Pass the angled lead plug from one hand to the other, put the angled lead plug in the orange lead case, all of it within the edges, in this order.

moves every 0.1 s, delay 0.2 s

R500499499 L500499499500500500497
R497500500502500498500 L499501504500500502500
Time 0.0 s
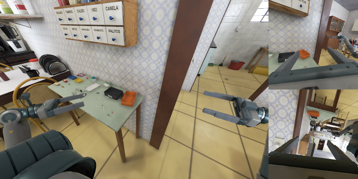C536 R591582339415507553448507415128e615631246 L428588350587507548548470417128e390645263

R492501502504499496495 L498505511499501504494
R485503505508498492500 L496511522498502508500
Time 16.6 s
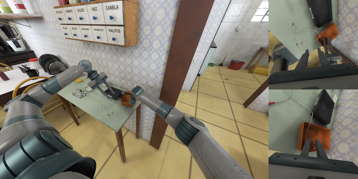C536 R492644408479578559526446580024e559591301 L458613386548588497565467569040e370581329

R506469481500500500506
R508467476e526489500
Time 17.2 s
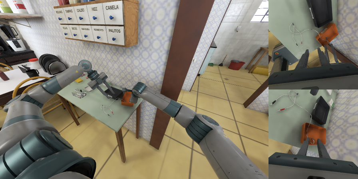C536 R495629397479577560526445579036e573587300 L458613386548588497565467569040e370581329

R513471457
R510477464
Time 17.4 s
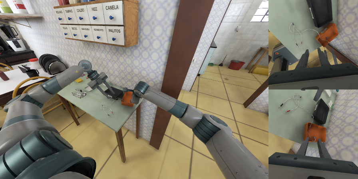C536 R497625392479577560526445579040e576587300 L458613386548588497565467569040e370581329

R507484474
R504491484
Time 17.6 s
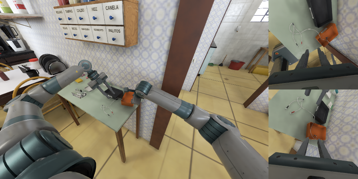C536 R499619384479577560526445580040e584585298 L458613386548588497565467569040e370581329

hold
hold
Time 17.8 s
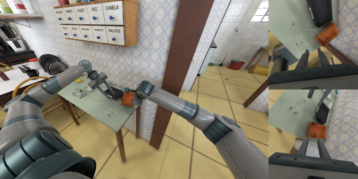C536 R500617381479577560526446580040e586585298 L458613386548588497565467569040e370581329

hold
hold
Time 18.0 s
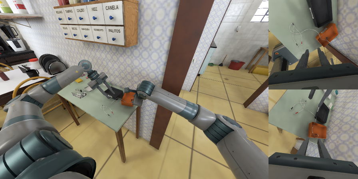C536 R500617380479578559526446580040e586585298 L458613386548588497565467569040e370581329

hold
hold
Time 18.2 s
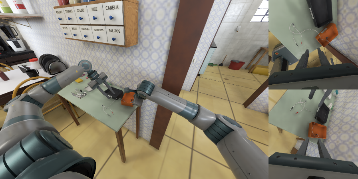C536 R500617380479578559526446580040e586585298 L458613386548588497565467569040e370581329

hold
hold
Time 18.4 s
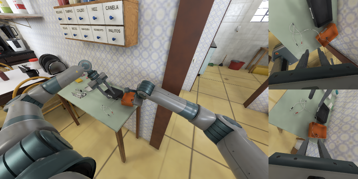C536 R500617380479578559526446580040e586585298 L458613386548588497565467569040e370581329

hold
hold
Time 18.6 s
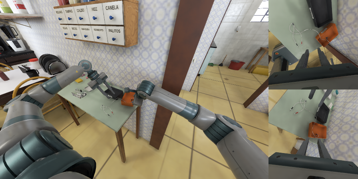C536 R500617380479578559526446580040e586585298 L458613386548588497565467569040e370581329

hold
hold
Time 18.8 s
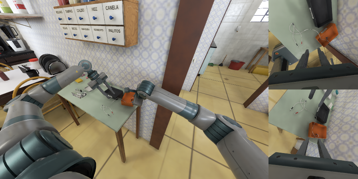C536 R500617380479578559526446580040e586585298 L458613386548588497565467569040e370581329

hold
hold
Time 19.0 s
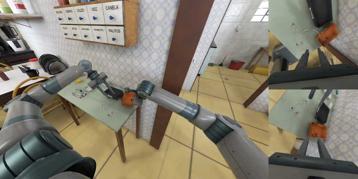C536 R500617380479578559526446580040e586585298 L458613386548588497565467569040e370581329

hold
hold
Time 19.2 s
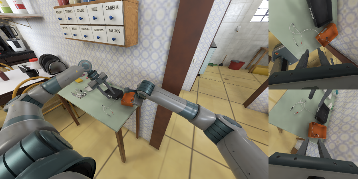C536 R500617380479578559526446580040e586585298 L458613386548588497565467569040e370581329

done
